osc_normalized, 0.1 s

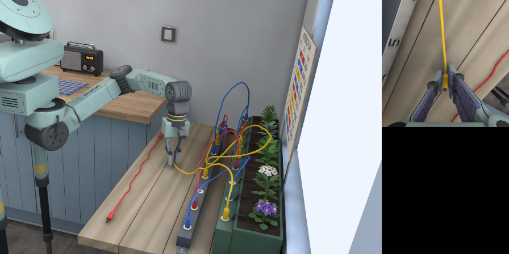R 670 39 25, 0 -1 -100, -89 -46 0, 11. Base. Camera 849 -1046 628, -11 91 -40, 98 16 10

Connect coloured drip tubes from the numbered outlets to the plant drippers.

[0.007, -0.020, 0.074, -0.155, 0.025, 0.027, 1.00, 0.000, 0.000, 0.000]
